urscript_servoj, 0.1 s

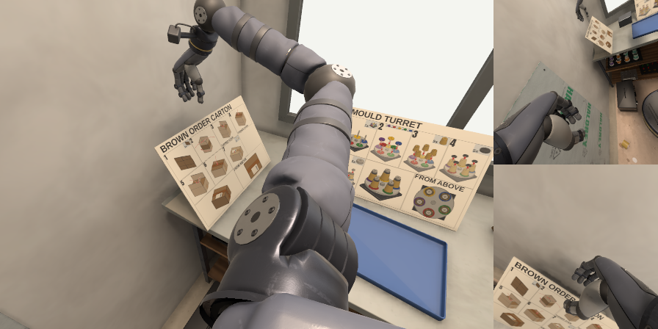R joints 44 100 -24 81 94 -81 2, 405 -648 1134, -12 3 -99, 95 -27 -12, 40, tips 15 19 125, 21 74 126, 4 75 126, -12 75 122, -28 77 109. L joints 90 59 -54 108 111 -88 -13, 450 209 1173, 0 0 -100, -38 93 0, 17, tips 15 -31 124, 21 -62 125, 4 -62 125, -13 -63 122, -28 -65 109. Torso joints 680. Base. Head -73 39. Camera 74 -82 1403, 22 -74 -63, -96 -29 0
servoj([0.7624, 1.7511, -0.4272, 1.4160, 1.6334, -1.4055, 0.0347]) # right
rq_move(148) # right
set_thumb([0.015, 0.019, 0.125]) # right
set_index([0.021, 0.074, 0.126]) # right
set_middle([0.004, 0.075, 0.126]) # right
set_ring([-0.012, 0.075, 0.122]) # right
set_little([-0.028, 0.077, 0.109]) # right
servoj([1.5638, 1.0354, -0.9360, 1.8826, 1.9458, -1.5366, -0.2246]) # left
rq_move(211) # left
set_thumb([0.015, -0.031, 0.124]) # left
set_index([0.021, -0.062, 0.125]) # left
set_middle([0.004, -0.062, 0.125]) # left
set_ring([-0.013, -0.063, 0.122]) # left
set_little([-0.028, -0.065, 0.109]) # left
set_torso([0.680])
set_base([0.000, 0.000, 0.0000])
set_head([-1.2803, 0.6815])

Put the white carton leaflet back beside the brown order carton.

servoj([0.7275, 1.6173, -0.3054, 1.2244, 1.5141, -1.4580, -0.1144]) # right
set_little([-0.027, 0.077, 0.109]) # right
servoj([1.5632, 1.0361, -0.9359, 1.8820, 1.9463, -1.5369, -0.2259]) # left
set_index([0.021, -0.063, 0.126]) # left
set_little([-0.028, -0.064, 0.109]) # left
set_base([0.000, 0.000, -0.0005])
